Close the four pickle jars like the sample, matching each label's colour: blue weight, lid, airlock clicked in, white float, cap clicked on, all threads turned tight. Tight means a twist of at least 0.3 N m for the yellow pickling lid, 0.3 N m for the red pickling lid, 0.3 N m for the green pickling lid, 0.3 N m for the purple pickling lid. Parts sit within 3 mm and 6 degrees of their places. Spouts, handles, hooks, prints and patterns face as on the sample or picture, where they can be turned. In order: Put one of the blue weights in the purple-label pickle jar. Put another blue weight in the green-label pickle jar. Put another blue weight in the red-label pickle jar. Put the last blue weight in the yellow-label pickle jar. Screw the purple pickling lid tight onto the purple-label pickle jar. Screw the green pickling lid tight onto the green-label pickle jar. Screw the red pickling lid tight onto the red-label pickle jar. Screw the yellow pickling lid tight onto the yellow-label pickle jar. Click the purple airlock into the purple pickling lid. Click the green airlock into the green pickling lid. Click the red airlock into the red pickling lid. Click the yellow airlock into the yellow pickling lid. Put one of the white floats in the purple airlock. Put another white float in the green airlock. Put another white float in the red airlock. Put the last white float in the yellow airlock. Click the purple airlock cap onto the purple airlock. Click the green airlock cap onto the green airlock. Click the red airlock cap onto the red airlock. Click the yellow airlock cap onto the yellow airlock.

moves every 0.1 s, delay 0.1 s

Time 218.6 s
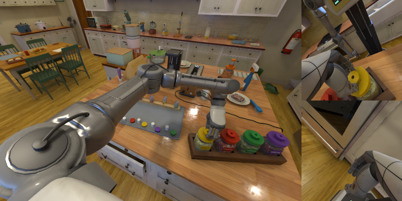C540 R555784167500600500478500402030t515528634i525574635m506574635r489574631e568650187 L574630340501600499523500597030t515472634i526425635m506427635r489453560e496562356 E535540

L498500499501528501500t503460483
L497500500501511501500t503459483
Lt502459483
Lt502459483
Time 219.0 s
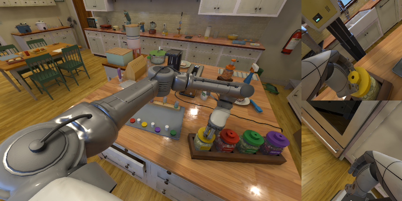C540 R554784167500600501478500403030t515528634i525574635m506574635r489574631e567650188 L573631340500600499554501584030t515473634i526425635m506427635r489453560e507561350 E535540

Lt502459483
L498500500501500501500t501476493i499512497m500511496
L498499500501501501500t500498500i500501500m500501500
L497499500501502500500t500501500i500499500m500499500
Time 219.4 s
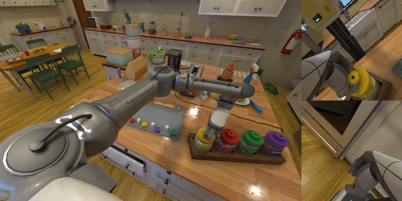C540 R555784167500600500478500403030t515528634i525574635m506574635r489574631e568650188 L574631340500600499554501584031t515473634i526425635m506427635r489453560e507561350 E535540

L497499500
L497499500501500500500t500499500i500499500m500499500
L498498500501498500500t500499500i500498500m500499500
L498497500501488500500t500502499i500495500m500495500e495497504
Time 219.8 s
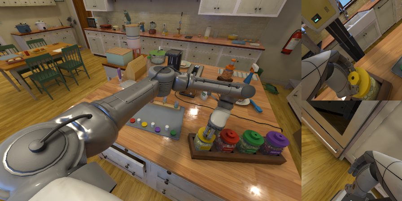C540 R555784167500600500478500403030t515528634i525574635m506574635r489574631e568650188 L573630340500600500555500583036t514477634i526424635m506425636r489453560e508561350 E535540

Re502500499 L498498501500468500500t499506499i500492500m500492500r500502505
L497499501500452500500t499508499i500492500m500492500
L497499501500445499500t499505500i500496500r500501506e450497524
L498498500500444499500t500501501r500501506
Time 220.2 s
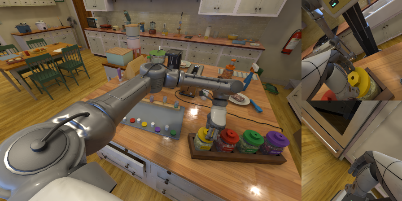C540 R555784167500600500478500402030t515528634i525574635m506574635r489574631e568650187 L573630340499600501511499599050t513483634i526416636m506417636r489455565e499560355 E535540

L498499500500443499500i500501500r500501505e448486519
L498499500499446498500r500501504
L498498500500450498500t500499500e463473510
L498499499500454498500e479460504
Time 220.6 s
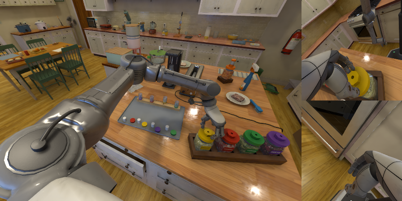C540 R555783167500600500478500402030t515528634i525574635m506574635r489574631e569650187 L573630340499600501439498579051t513483635i526416636m506416636r489456571e480554362 E535540

L499498499500459498500
L499498497499464498500e485487502
L498499495499467499500e478527505
L498501496500463499500e473559505
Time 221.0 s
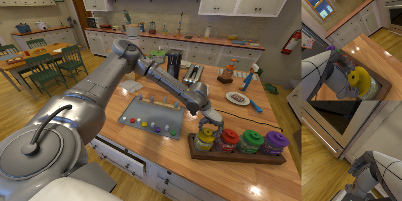C540 R555784168500600501478500403030t515528634i525574635m506574635r489574631e568650188 L573630340498600500406498535050t513482634i526416636m506416636r489456571e473542364 E535540

L498500500501454499500e480566501
L499499500501446498500
L500498499501443498500
L501498498502444498500e528531491
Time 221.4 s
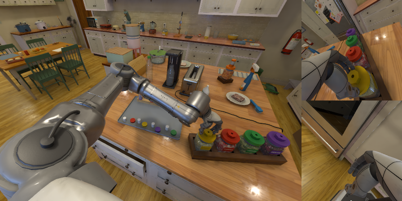C540 R555783167500600500478500402030t515528634i525574635m506574635r489574631e569650187 L573630340499600499405499470050t513482634i526416636m506416636r489456571e466564364 E535540

L501498498502444499500
L501498498502456500500
L500499498501476500500
hold
